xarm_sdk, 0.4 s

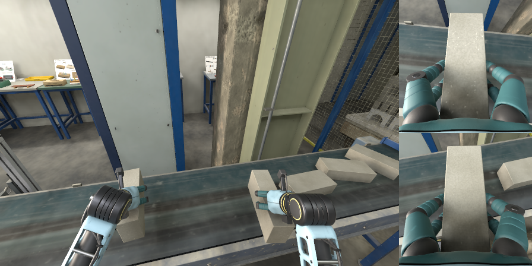R 527 -241 501, 67 0 -75, 0 -100 0, 58, tips 18 -38 131, 19 37 131, -19 37 131, -19 -38 131. L 527 243 506, 63 19 -75, 29 -96 1, 58, tips 18 37 131, 19 -37 131, -19 -37 131, -19 37 131. Base. Head 0 31. Camera 162 6 1002, 85 0 -53, 0 -100 0
right.set_servo_cartesian([526.6, -240.6, 501.4, 180.0, -41.8, 0.0])
right.set_gripper_position(443)
right.move_thumb(18.1, -37.9, 130.6)
right.move_index(18.6, 36.5, 131.1)
right.move_middle(-18.6, 36.6, 131.0)
right.move_ring(-18.6, -37.9, 131.1)
left.set_servo_cartesian([527.2, 242.9, 505.7, 179.5, -41.4, 17.3])
left.set_gripper_position(443)
left.move_thumb(18.3, 37.3, 130.8)
left.move_index(18.6, -37.2, 131.4)
left.move_middle(-18.6, -37.4, 131.1)
left.move_ring(-18.6, 37.1, 131.1)
base.move(0.0, 0.0, 0.0)
head.move(-0.1, 31.4)

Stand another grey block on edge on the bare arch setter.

right.set_servo_cartesian([516.4, -244.9, 512.2, 180.2, -42.5, -0.2])
right.set_gripper_position(331)
right.move_thumb(18.5, -11.9, 124.6)
right.move_index(18.6, -3.8, 117.2)
right.move_middle(-18.6, -3.7, 117.2)
right.move_ring(-18.6, 2.0, 118.4)
left.set_servo_cartesian([517.3, 238.1, 518.1, 179.4, -42.1, 17.4])
left.set_gripper_position(333)
left.move_thumb(18.7, 11.8, 124.9)
left.move_index(18.6, 3.5, 118.1)
left.move_middle(-18.6, 3.4, 118.0)
left.move_ring(-18.6, -2.4, 118.2)
base.move(-63.0, -28.4, -9.9)
